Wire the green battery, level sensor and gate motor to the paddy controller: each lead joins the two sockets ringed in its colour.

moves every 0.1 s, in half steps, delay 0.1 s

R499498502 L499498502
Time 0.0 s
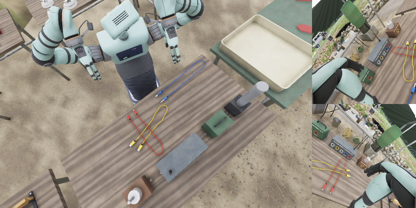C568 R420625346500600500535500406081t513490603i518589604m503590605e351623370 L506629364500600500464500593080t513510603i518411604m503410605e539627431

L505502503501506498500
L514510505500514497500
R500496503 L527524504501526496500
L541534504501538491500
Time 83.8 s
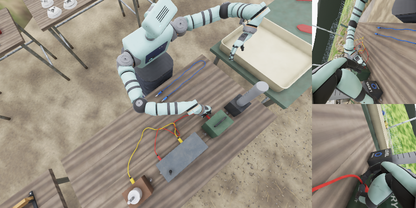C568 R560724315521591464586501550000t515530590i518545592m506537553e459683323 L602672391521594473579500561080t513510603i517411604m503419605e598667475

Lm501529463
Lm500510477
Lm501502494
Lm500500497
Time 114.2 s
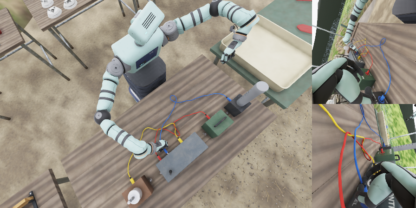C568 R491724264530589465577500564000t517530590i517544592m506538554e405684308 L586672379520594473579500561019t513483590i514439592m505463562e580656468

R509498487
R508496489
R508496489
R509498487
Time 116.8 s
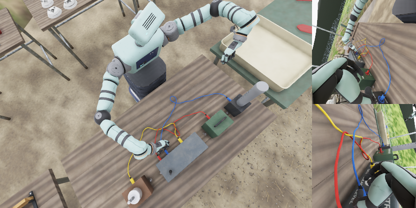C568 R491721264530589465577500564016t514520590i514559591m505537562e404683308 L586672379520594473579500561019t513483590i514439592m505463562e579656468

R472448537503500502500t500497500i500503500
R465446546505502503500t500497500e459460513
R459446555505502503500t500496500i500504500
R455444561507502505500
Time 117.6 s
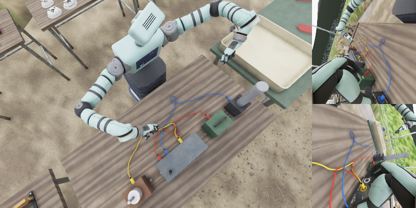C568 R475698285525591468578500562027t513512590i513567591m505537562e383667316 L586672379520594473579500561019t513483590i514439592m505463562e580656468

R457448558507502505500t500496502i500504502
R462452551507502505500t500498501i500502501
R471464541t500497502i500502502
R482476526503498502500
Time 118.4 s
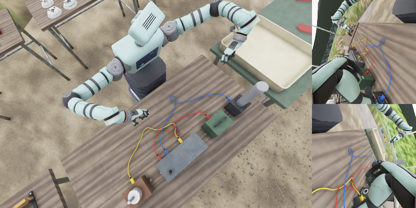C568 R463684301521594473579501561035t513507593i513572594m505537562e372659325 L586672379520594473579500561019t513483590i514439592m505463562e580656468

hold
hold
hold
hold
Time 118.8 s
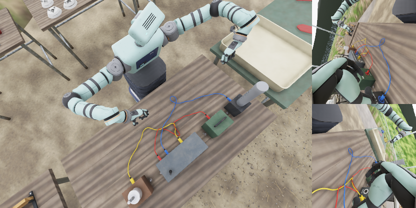C568 R463685301521594473579501561035t513506593i513572594m505537562e372659325 L586672379520594473579500561019t513483590i514439592m505463562e580656468

hold
hold
hold
hold
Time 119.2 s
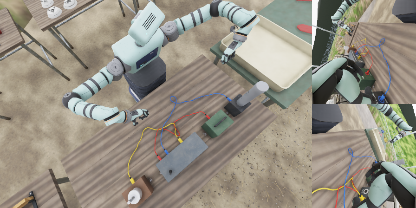C568 R463685301520594473579501561035t513506593i513572594m505537562e372659325 L586672379520594473579500561019t513483590i514439592m505463562e580656468

done
